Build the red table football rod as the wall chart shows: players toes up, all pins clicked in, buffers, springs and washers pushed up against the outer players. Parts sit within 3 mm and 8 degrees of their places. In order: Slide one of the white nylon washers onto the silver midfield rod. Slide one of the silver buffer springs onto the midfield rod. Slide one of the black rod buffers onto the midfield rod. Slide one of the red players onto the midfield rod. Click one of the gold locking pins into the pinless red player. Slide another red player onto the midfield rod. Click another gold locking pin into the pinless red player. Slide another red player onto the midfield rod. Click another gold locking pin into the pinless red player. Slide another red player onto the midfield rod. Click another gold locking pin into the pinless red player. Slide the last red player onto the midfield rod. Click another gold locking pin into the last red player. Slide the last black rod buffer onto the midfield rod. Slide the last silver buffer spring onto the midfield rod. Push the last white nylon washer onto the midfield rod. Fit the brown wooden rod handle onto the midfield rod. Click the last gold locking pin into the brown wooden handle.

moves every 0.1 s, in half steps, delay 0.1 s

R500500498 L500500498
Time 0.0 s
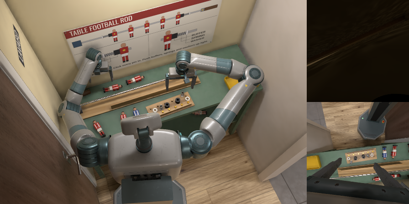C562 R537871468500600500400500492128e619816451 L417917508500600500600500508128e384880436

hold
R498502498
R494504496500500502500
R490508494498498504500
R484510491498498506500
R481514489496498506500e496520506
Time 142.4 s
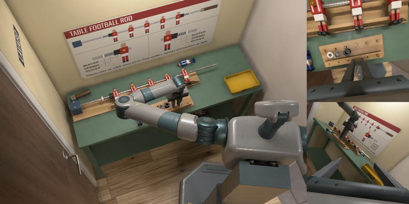C562 R649918447426512566554452569128e719908320 L535932471500600500594500534022e465849426

L500500498
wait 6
L502500500
hold
hold
L500510500
L500520500
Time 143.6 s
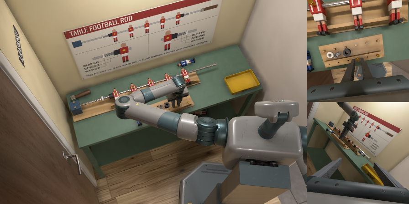C562 R649918447426512566554452569128e719908320 L535932471500600500594500534022e465849426

L500528500
L500530500
hold
L502512500500500500478
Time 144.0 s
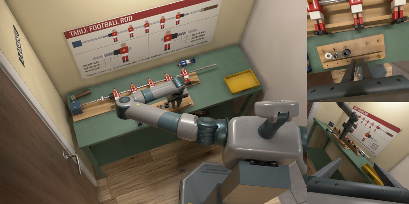C562 R649918447426512566554452569128e719908320 L535936472500600500594500534022e466850426

hold
hold
hold
L500498498
L500478498
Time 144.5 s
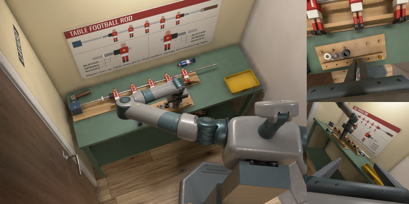C562 R649918447426512566554452569128e719908320 L535937472500600500594500534012e466851427

L502456504
L509440526
L515436555
L527438593e535496570
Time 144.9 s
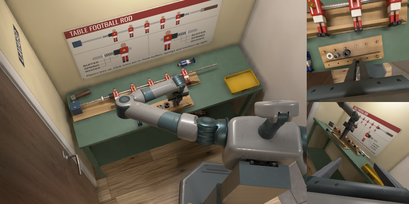C562 R649918447426512566554452569128e719908320 L535931474500600500594500534012e466849427

L536444624
L541448644
L544452652
L544454654
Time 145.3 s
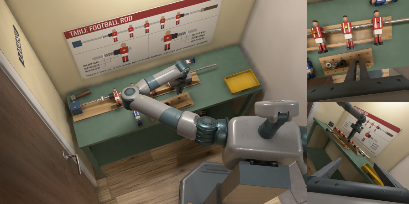C562 R649918447426512566554452569128e719908320 L542921496500600499594500534012e476850444

L544456654
L543462648
L539472636
L529496602
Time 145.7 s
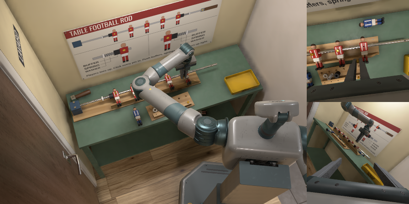C562 R649918447426512566554452569128e719908320 L548915520500600498594500534012e490851460

L519518567e546506538
L508524532e521502517
L503516514e508500506
Le502500502
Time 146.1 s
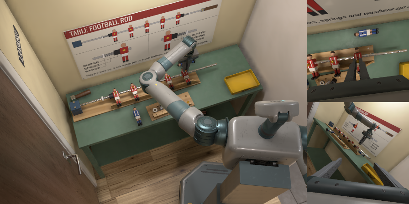C562 R649918447426512566554452569128e719908320 L551917529500600499594500534012e496851465

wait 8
L500500496
hold
hold
hold
L498508498
L498518498
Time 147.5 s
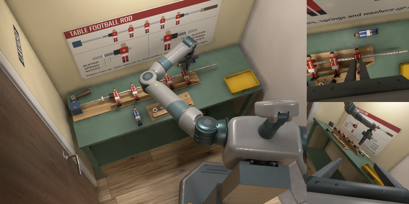C562 R649918447426512566554452569128e719908320 L551918529500600500594500534012e496851465

L498524498
L500526498
L500526498
L500528498
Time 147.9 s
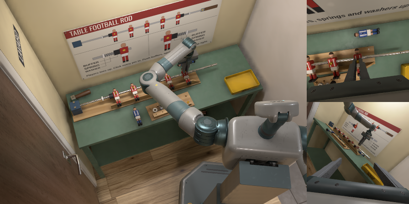C562 R649918447426512566554452569128e719908320 L551921529500600500594500534012e496853465

L500530496
L500532496
hold
L498522496
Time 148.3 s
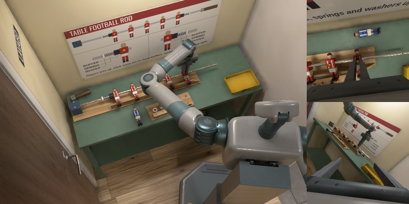C562 R650918447426512566554452569128e719908320 L551924529500600500594500534012e496854464

hold
hold
L498508496
L498502496500500500510
L498500496
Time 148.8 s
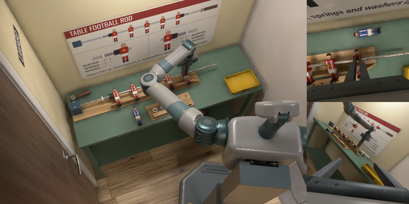C562 R650918447426512566554452569128e719908320 L551925529500600500594500534012e496855464

hold
hold
L500492498
L498474494
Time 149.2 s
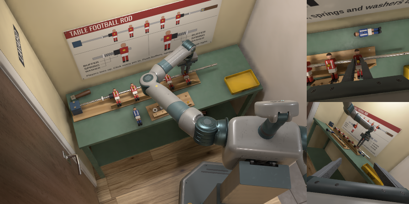C562 R649918447426512566554452569128e719909320 L551925529500600500594500534022e496855464

L491456484496500500500
L473458447484498493500
L455474408473496487500
L438496375459496482500
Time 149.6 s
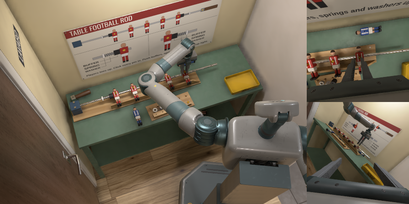C562 R650918447426512566554452569128e719908320 L548920525502600496594500535022e494853463

L431508358451494478500e435494437
L429512352445494477500
L429514352443494475500
L429516352441494477500
